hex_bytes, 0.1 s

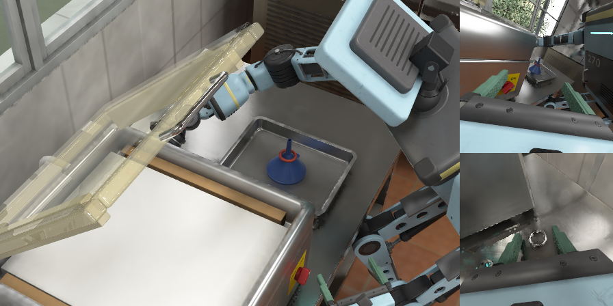R -208 1464 1326, -57 55 -61, -73 0 68, 62. L 283 1264 872, -28 8 96, 95 -14 28, 110. Camera 2039, 2 72 70, 100 -2 0

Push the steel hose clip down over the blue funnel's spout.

7FD8087FC800800800BDA800800800800800800000
